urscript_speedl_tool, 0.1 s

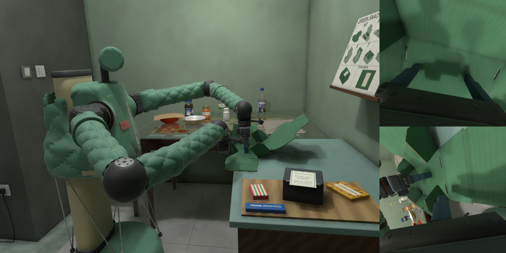R 172 405 1199, 34 66 67, -15 74 -65, 0. L 281 448 1351, 6 100 -2, -23 0 -97, 109. Base. Camera 463, -1 23 97, 100 6 0

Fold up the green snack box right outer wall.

speedl(in_tool([0.021, 0.054, -0.031, -0.37, 0.56, -0.23]), a=5) # right
rq_move(255) # right
speedl(in_tool([0.000, 0.000, 0.000, 0.00, 0.00, 0.00]), a=5) # left
rq_move(0) # left
set_base([0.000, 0.000, 0.00])
